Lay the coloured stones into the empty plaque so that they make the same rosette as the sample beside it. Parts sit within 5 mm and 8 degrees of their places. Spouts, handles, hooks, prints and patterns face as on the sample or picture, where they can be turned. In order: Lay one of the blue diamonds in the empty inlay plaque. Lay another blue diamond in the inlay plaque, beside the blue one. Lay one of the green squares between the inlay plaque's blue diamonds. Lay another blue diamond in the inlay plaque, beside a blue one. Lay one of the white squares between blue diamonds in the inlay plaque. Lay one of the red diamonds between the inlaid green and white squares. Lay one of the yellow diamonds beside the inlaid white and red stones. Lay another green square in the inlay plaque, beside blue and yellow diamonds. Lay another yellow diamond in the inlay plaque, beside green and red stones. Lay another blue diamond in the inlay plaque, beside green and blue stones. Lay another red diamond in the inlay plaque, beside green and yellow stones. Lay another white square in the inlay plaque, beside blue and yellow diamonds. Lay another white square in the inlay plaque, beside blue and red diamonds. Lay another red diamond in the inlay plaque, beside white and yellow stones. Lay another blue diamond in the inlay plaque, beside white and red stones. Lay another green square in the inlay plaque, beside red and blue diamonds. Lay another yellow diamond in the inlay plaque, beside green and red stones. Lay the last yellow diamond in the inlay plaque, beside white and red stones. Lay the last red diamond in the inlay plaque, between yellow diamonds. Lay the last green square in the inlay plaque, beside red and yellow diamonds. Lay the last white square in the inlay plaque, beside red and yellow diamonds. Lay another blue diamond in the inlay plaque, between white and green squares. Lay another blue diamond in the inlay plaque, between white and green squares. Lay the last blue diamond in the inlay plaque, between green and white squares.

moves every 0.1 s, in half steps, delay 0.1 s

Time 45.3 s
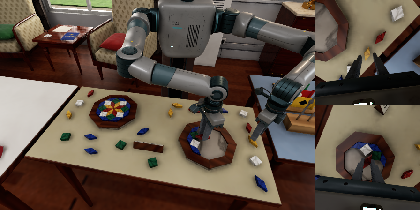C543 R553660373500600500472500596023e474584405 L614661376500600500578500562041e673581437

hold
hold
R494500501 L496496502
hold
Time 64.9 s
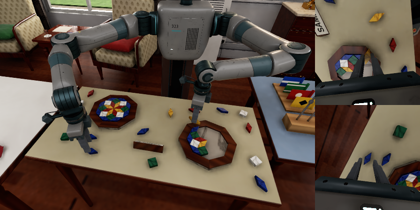C543 R428661359500600500479500598041e399585439 L548657394500600501534499594023e631580411

L539516422497526500500
L526512450498518499500
L513506475
hold
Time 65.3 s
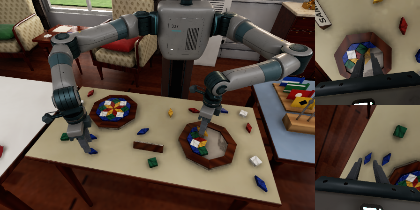C543 R428661359500600500479500598041e399585439 L555660380500600501547500588023e634583412

hold
hold
hold
R503512502 L500508503
R503526502 L500518503
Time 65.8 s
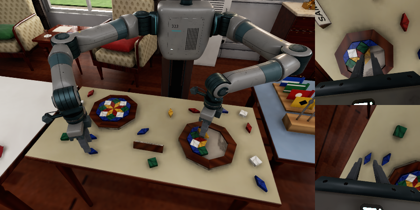C543 R428661359500600500479500598041e399585439 L555660379500600500548500588023e633583412

R502534504 L500522503
R502534504 L500520503
R503528502500502500500 L499514502
R503520502 L497512500
